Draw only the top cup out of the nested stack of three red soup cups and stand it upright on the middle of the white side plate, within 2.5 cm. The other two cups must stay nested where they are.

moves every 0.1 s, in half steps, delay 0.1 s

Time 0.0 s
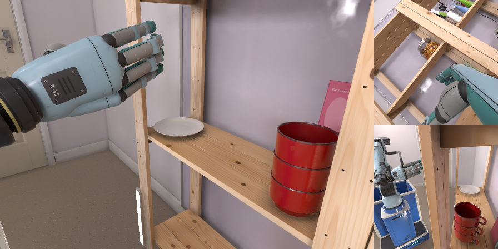C521 R469506353506485599597476490114t518487647i525624648m505625649r485625645l467623622e346472323

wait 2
Ri501500500r500488501l500497501
Ri502500500m502500500r500451492l502474508
Ri503500500r502430465l507437495
Rm502500500r503442437l509429462
Rr503473449l506455446
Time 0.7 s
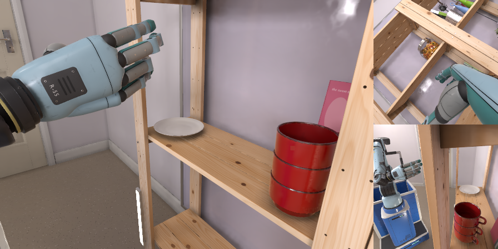C521 R469506353506485599597476490114t518487647i527624649m506625649r485574634l469591630e346472323

Rr501495475l501488458
Rl500500484
Ri500499500r500501495l500501493
R510504499496500499500t500503501i500494501m500496500
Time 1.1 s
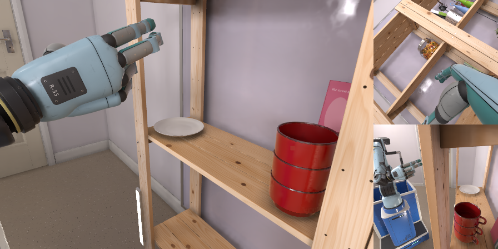C521 R469506353506485599597476490114t518487647i528624648m507625649r488547583l474545575e346472323

R525510501491500496500t500507501i500491501m500493500
R552518500477502492500t500510501i500489500m500490500
R579526501461506488500t500511500i500490500m500490500
R608534499439510482500t500510500i500490500m500489500
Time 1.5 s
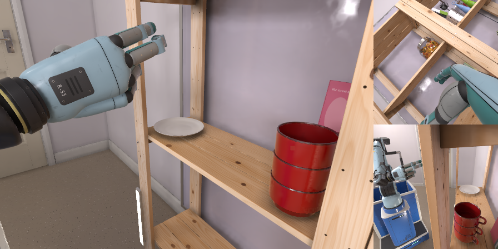C521 R473508353506489599596474492104t518494648i528614650m507618649r488548579l474546571e350471322

R627540500416512476500t500510500i500490500m500489500e579474472
R641544500398514470500t500510500i500489500m500489500e570476468
R646546503387516467500t500511500i500489500m500489500e558478463
R648546502380518465500t500510500i500489500m500489500e551478461
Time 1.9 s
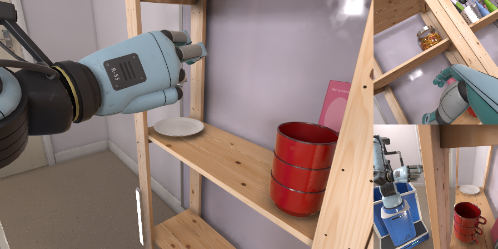C521 R491516353511527596592461500077t518507648i528600649m507603649r488548579l474546571e364466318

R649544506380518463500t500510500i500490500m500489500e555480458
R650546508384518464500t500510500i500495500m500490500
R649550512393516466500t500509500i500495500m500495500
R637552516413514470500t500503500m500495500
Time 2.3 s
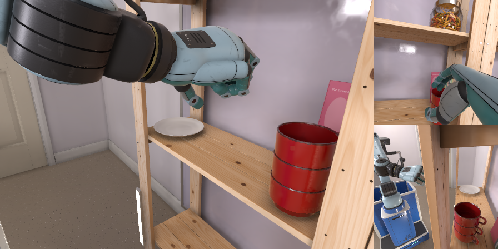C521 R516526353527575560585452522051t518520648i528588649m507589649r488548579l474546571e374463311

R621550518435512477500t500503500
R597544519458508485500t500503499i500497499r500500499
R571536517t500510498i500494499m500495499r500500497l501501498
R545522512t499500500i500499500m501500500r500500499l501500500
